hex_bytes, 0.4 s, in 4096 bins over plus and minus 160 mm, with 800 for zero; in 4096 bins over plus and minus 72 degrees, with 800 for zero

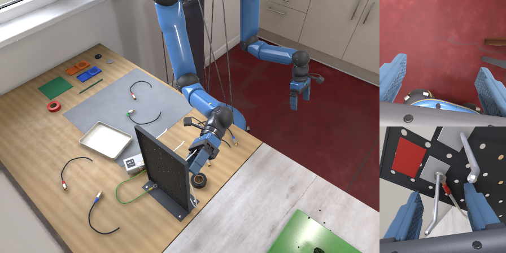R -25 710 439, -50 8 -86, -50 79 36, 57. L 501 971 972, 17 95 -26, -74 -5 -67, 94. Base. Camera 1700, -2 76 65, 100 3 0

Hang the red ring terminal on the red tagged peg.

7EE7F77A6800800800662800800800800800800000800800800
